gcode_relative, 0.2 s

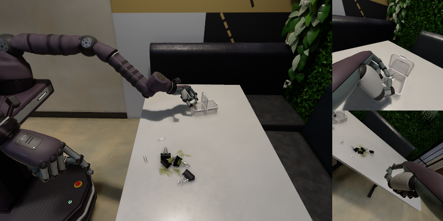R 540 -400 216, 0 0 -100, 100 0 0, 0, tips 35 89 106, 29 118 141, 6 32 67, -9 29 61, -21 30 56. L 938 185 46, 63 -29 -72, -45 -89 -3, 0, tips 17 -30 122, 17 -51 123, 7 -36 72, -9 -34 63, -22 -34 57. Camera 827 -711 634, -4 82 -57, 100 4 -1

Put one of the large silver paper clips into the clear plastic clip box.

T2 G91 G1 X0.0 Y-0.1 Z0.0
